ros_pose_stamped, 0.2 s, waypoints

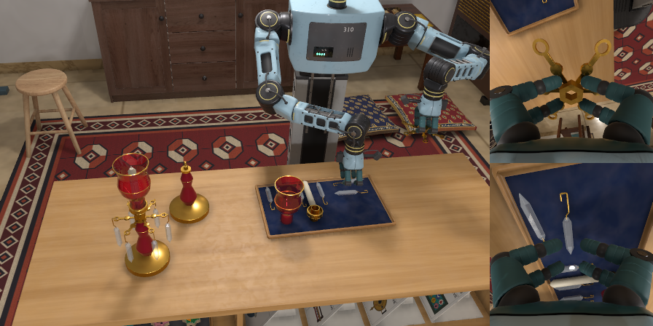R 474 37 58, 5 1 -100, 100 1 5, 20, tips 19 -18 109, 19 18 109, -19 18 109, -19 -18 109. L 410 263 225, 1 0 -100, -99 16 -1, 22, tips 19 19 109, 19 -19 109, -19 -19 109, -19 19 109. Base. Camera 1699 -316 1118, -78 0 -62, 0 100 1
right_pose: {position: {x: 0.4745, y: 0.0366, z: 0.0584}, orientation: {x: 0.702, y: 0.712, z: 0.019, w: 0.015}}
right_gripper: {position: 0.0201}
right_thumb: {thumb_x: 0.0186, thumb_y: -0.0181, thumb_z: 0.1091}
right_index: {index_x: 0.0186, index_y: 0.0182, index_z: 0.1087}
right_middle: {middle_x: -0.0186, middle_y: 0.0182, middle_z: 0.1087}
right_ring: {ring_x: -0.0186, ring_y: -0.0178, ring_z: 0.1091}
left_pose: {position: {x: 0.4100, y: 0.2626, z: 0.2249}, orientation: {x: -0.650, y: 0.760, z: -0.005, w: 0.002}}
left_gripper: {position: 0.0215}
left_thumb: {thumb_x: 0.0186, thumb_y: 0.0189, thumb_z: 0.1087}
left_index: {index_x: 0.0186, index_y: -0.0189, index_z: 0.1090}
left_middle: {middle_x: -0.0186, middle_y: -0.0190, middle_z: 0.1088}
left_ring: {ring_x: -0.0186, ring_y: 0.0190, ring_z: 0.1087}
base: {forward: 0.0000, left: 0.0000, turn_left: 0.000}

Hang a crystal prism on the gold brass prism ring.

right_pose: {position: {x: 0.4747, y: 0.0384, z: 0.0370}, orientation: {x: 0.674, y: 0.739, z: 0.001, w: 0.002}}
right_gripper: {position: 0.0202}
right_thumb: {thumb_x: 0.0186, thumb_y: -0.0182, thumb_z: 0.1092}
right_index: {index_x: 0.0186, index_y: 0.0184, index_z: 0.1092}
right_middle: {middle_x: -0.0186, middle_y: 0.0184, middle_z: 0.1092}
right_ring: {ring_x: -0.0186, ring_y: -0.0177, ring_z: 0.1092}
left_pose: {position: {x: 0.3973, y: 0.2792, z: 0.2444}, orientation: {x: -0.622, y: 0.783, z: -0.002, w: -0.002}}
left_gripper: {position: 0.0068}
left_thumb: {thumb_x: 0.0186, thumb_y: 0.0109, thumb_z: 0.1040}
left_index: {index_x: 0.0186, index_y: -0.0069, index_z: 0.1010}
left_middle: {middle_x: -0.0186, middle_y: -0.0072, middle_z: 0.1010}
left_ring: {ring_x: -0.0186, ring_y: 0.0070, ring_z: 0.1008}
